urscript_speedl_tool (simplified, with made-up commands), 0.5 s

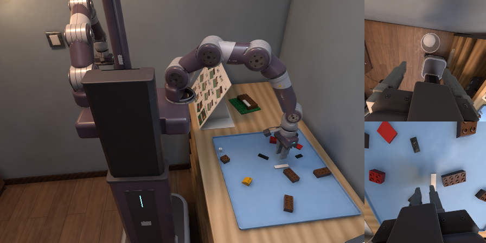R 405 824 803, 0 100 0, 28 0 -96, 23. L -452 689 1332, 0 100 0, 100 0 2, 94. Base. Camera 886, -2 62 79, 100 4 0

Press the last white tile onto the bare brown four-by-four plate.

right: speedl(in_tool([-0.007, 0.041, 0.020, 0.01, -0.01, 0.26]), a=5)
right: rq_move(193)
left: speedl(in_tool([0.000, 0.000, 0.000, 0.00, 0.00, 0.00]), a=5)
left: rq_move(0)
set_base([0.000, 0.000, 0.000])
